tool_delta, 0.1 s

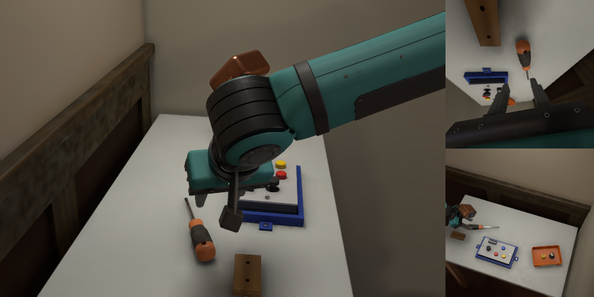R 1 374 637, -15 79 59, -97 0 -25, 43. Camera 470, 1 42 91, 100 -3 0

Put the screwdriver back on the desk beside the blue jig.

R481472455500500500540
